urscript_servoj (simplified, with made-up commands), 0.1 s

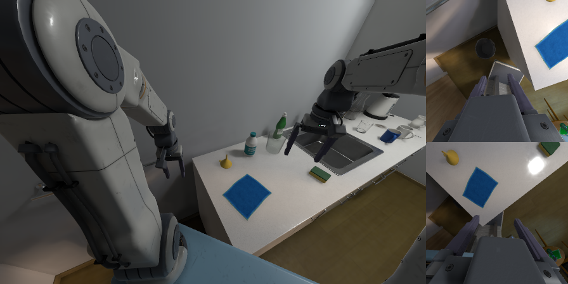R joints -8 10 98 0 72 8, 656 -129 394, 0 1 -100, 0 -100 -1, 80. L joints 24 1 138 -1 42 2, 515 291 269, -1 0 -100, 43 -90 -1, 48. Torso joints 888. Camera 240 30 729, 72 27 -64, 35 -94 0
right: servoj([-0.1442, 0.1763, 1.7119, 0.0062, 1.2543, 0.1422])
right: rq_move(0)
left: servoj([0.4199, 0.0090, 2.4048, -0.0100, 0.7327, 0.0375])
left: rq_move(102)
set_torso([0.888])

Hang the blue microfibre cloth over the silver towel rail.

right: servoj([-0.1136, 0.1807, 1.7065, -0.0002, 1.2544, 0.1142])
left: servoj([0.2006, 0.1027, 2.4216, 0.0033, 0.6138, 0.3514])
